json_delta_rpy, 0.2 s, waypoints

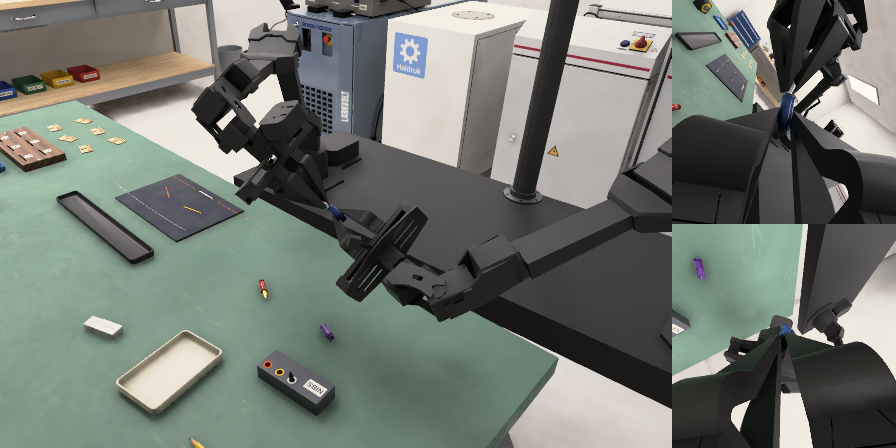R 423 -78 210, -37 65 -66, -92 -15 36, 5. L 411 -47 187, -25 -97 6, -70 23 68, 11. Camera 920 371 587, -65 -55 -53, -65 76 0

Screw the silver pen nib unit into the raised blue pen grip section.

{"right": {"position": {"x": -0.1, "y": 0.2, "z": 0.2}, "rotation": {"roll": -10.6, "pitch": 13.6, "yaw": -16.7}, "grip": 0.00}, "left": {"position": {"x": 0.4, "y": 0.2, "z": 0.1}, "rotation": {"roll": 0.0, "pitch": 0.0, "yaw": -0.1}, "grip": 0.11}}
